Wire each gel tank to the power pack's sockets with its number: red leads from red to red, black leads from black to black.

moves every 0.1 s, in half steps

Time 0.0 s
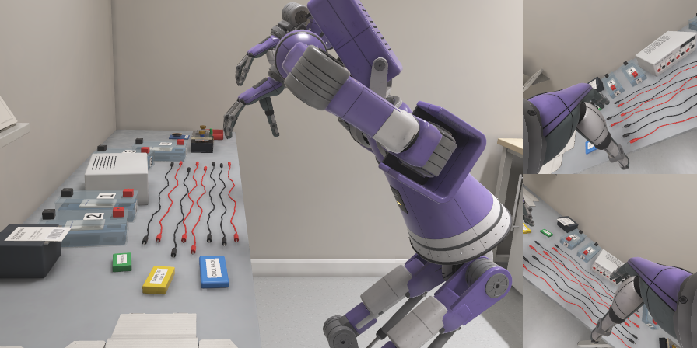C516 R502539647500600500402500481096t515488623i521606624m504606625r487607622e588517683 L498561567500600500598500519096t515512623i521394624m504394625r487393622e528521496

hold
Rm500498500
Ri498500500m500481499r500489501
Ri496500500m500456485r500458494
Ri495500500m502444462r502436467
Rm502457456r503448447
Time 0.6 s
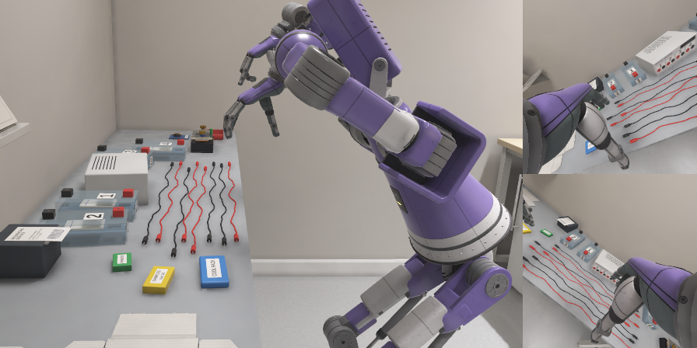C516 R502539647500600500402500481076t515488623i517605624m505554601r488552605e588517683 L498561567500600500598500519096t515512623i521394624m504394625r487393622e528521496

Ri498500500m502481467r502476456
Rr501496477
Rm500499493r500499493
Rm500500496r500500495
Lt507496501i500497499m500499500
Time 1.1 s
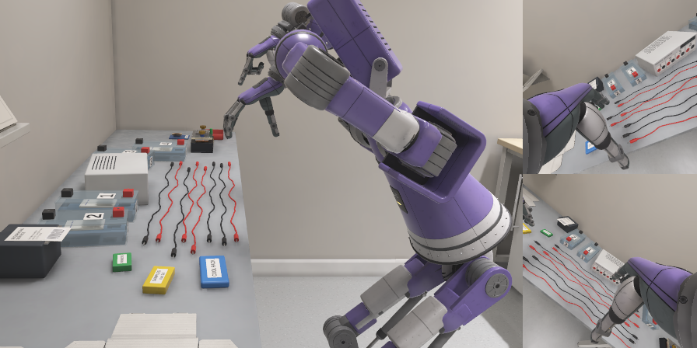C516 R502539647500600500402500481072t515488623i516605624m506544575r490540567e588517683 L498561567500600500598500519096t515512623i521394624m504394625r487393622e528521496

Lt537473501i501491496m500491499r500496499
Lt558443487i503475486m500478495r498487495
Lt552418467i505469479m500461483r496472485
Lt512411453i505470475m500464479r496469480
Lt487436463i503484485
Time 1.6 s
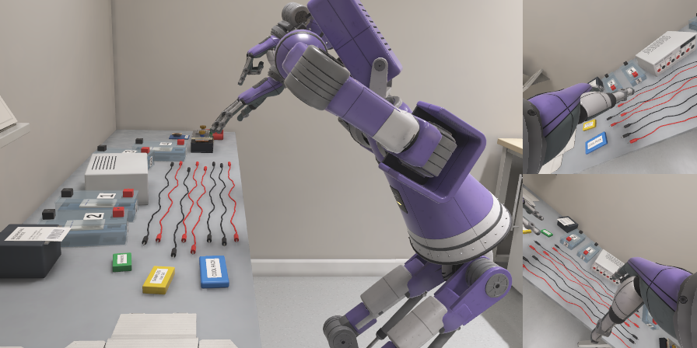C516 R501539647500600500402500481072t515488623i516605624m506544575r490540566e588517683 L498561567500600500598500519047t576419588i526361602m504353608r484363605e528521496

Lm501490491r498488489
Li500497496
Lt491495499i500499498m500499498
L500504478502504499500t494497499m500499499r500499499
L498512446504510499500i500500499m500499499
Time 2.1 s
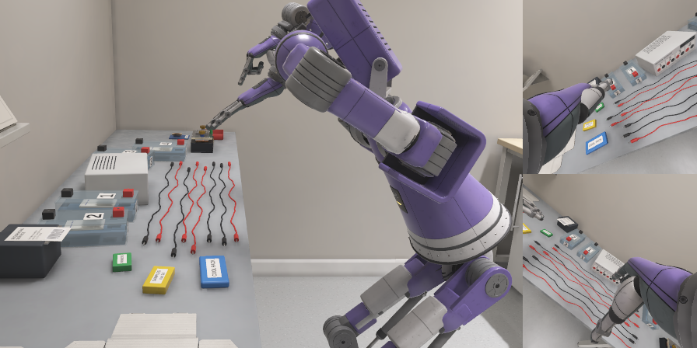C516 R501539648500600500402500481072t515488623i516605624m506544575r490540566e588517683 L498561564500600501598500517029t556397576i526359601m504346601r482355598e529521494

L496520416509516499500t499499499i500499499m500500499
L496524397512520497500i500499499m500500499
L496524390512522497500m500500499e572568374
L496524390513524498500i500498498m499500500e587568386
L497524391513524498500i501498497m500501501e595566402
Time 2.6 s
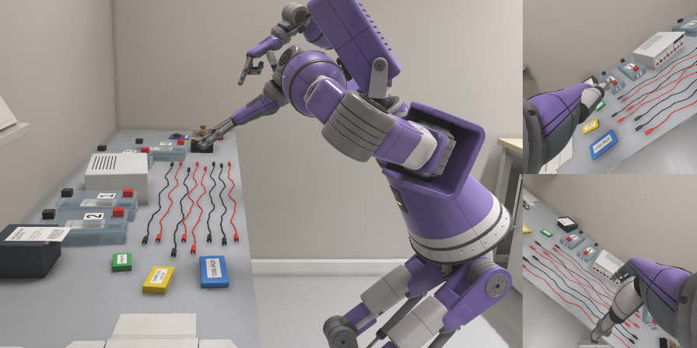C516 R502539647500600500402500481072t515488623i516605624m506544575r490540566e588517683 L497567538503599511600497498029t556396575i526358599m504346601r482355598e543537465

L494526388512524497500i500499498
L496526387512524497500
L494524388512522497500i500499499
L494524388513522498500i500499499
L495526392513524498500
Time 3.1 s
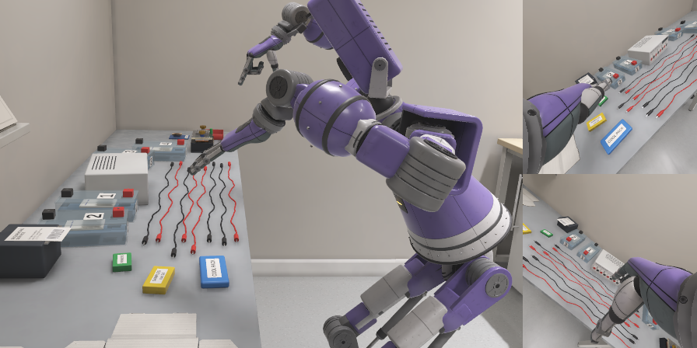C516 R502539647500600500402500481072t515488623i516605624m506544575r490540566e588517683 L495574509509597522597496477028t556396575i526359600m504347602r482355598e568552449

L496526390511524498500i500499498
L496526390511524498500i501498497
L493524394511524498500e523510494
L493524394512524497500e506504498
L495524392511522498500i500499499
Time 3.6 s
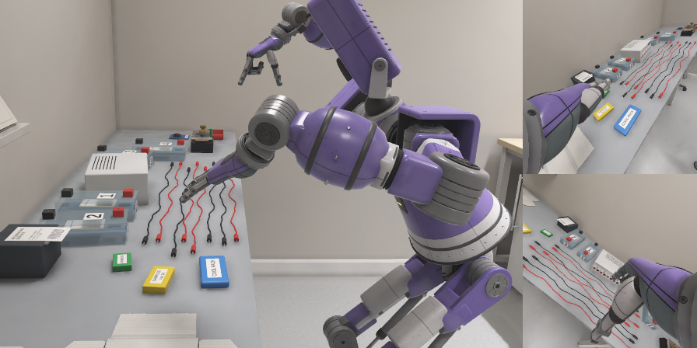C516 R502539647500600500402500481072t515488623i516605624m506544575r490540566e588517683 L494580481517594530590498456029t556396575i527357597m504347602r482355598e577556446

L494524395511522498500
L495522410509520499500
L496520426506516498500
L498514451504510499500
hold
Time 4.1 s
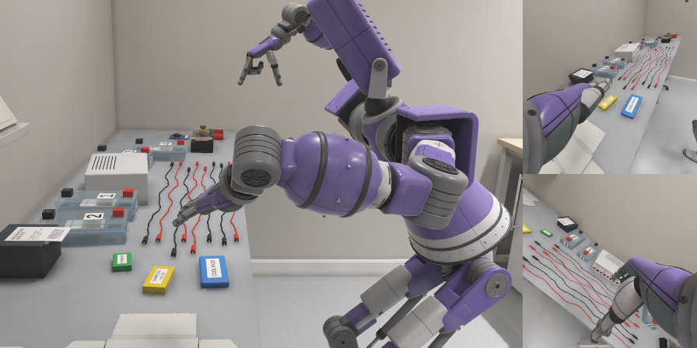C516 R501539647500600500402500481072t515488623i516605624m506544575r490540566e588517683 L493585462522591535583501444029t556396575i527356597m504347602r482355598e570559448

L499500496
hold
hold
hold
R497504502497502499500
R492512506494504499500e491514511
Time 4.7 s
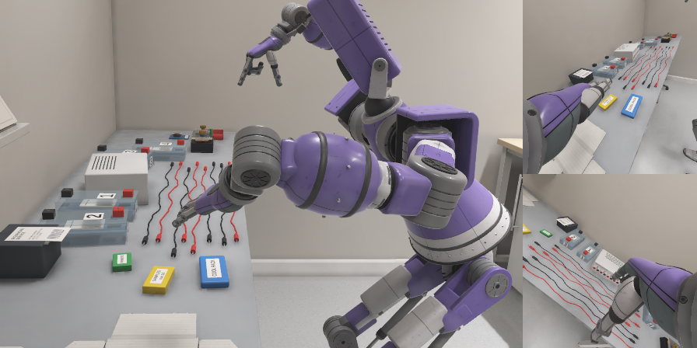C516 R501539648500600499402500481072t515488623i516605624m506544575r490540566e588517683 L493585461523591534583501444029t556396575i527356597m504347602r482355598e569559448

R485520510490506499500e485526520
R480528513486508497500e478536525
R475536512483508497500e470544527
R468544510481510496500e462554530
R459552504479512495500e454562531
